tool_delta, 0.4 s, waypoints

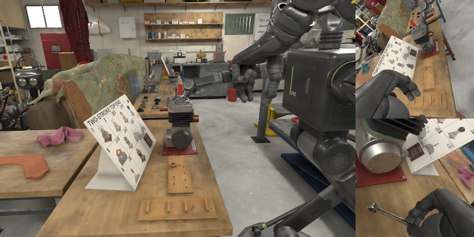R -7 436 1220, 0 100 0, -76 0 -65, 0, tips 15 39 124, 24 52 125, 6 54 125, -10 43 56, -22 41 51. L 167 112 450, 0 100 0, 48 0 -87, 34, tips 15 -22 124, 24 -71 125, 6 -71 125, -10 -40 66, -21 -39 60. Base. Camera 499, -1 33 94, 100 2 0

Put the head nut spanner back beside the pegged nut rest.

R574460484502498465500t503522491i496488495m499490495r500500500l500500500 L501500500500500500501t500500500i500500500m499501500r500500500l500500500 B500500500
